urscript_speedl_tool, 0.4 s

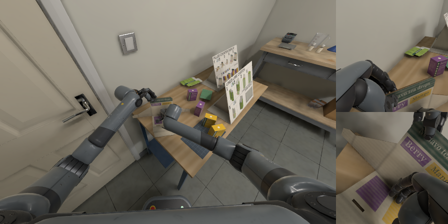R -20 620 478, 1 100 2, -33 -1 94, 67, tips 15 4 124, 27 89 125, 6 86 125, -16 90 121. L -86 489 534, 58 81 5, 4 3 -100, 0, tips 19 -47 119, 25 -61 125, 6 -59 124, -13 -57 122. Base. Camera 639, 0 75 67, 100 0 0

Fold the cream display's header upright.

speedl(in_tool([-0.009, 0.040, -0.001, 0.00, 0.00, 0.00]), a=5) # right
rq_move(73) # right
set_thumb([0.000, 0.000, 0.000]) # right
set_index([0.000, 0.000, 0.000]) # right
set_middle([0.000, 0.000, 0.000]) # right
set_ring([0.000, 0.000, 0.000]) # right
speedl(in_tool([-0.002, -0.035, -0.001, -0.01, 0.01, 0.01]), a=5) # left
rq_move(255) # left
set_thumb([0.000, 0.000, 0.000]) # left
set_index([0.000, 0.000, 0.000]) # left
set_middle([0.000, 0.000, 0.000]) # left
set_ring([0.000, 0.000, 0.000]) # left
set_base([0.000, 0.000, 0.000])
